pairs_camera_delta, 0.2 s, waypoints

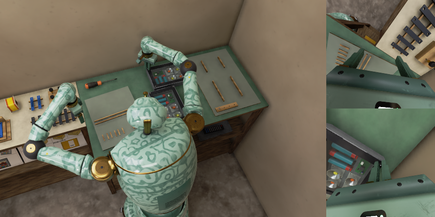R -99 -265 1678, -4 52 85, -91 -37 18, 8. L -462 35 1397, -5 54 84, -67 -64 37, 90. Base. Camera 2138, 5 -53 -85

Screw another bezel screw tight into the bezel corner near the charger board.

R: position x=+0 y=-1 z=+0 rotation rx=-1.0 ry=+14.9 rz=+24.3 grip=-1 | L: position x=+0 y=+0 z=+0 | base forward=+0 left=+0 turn_left=+0.0
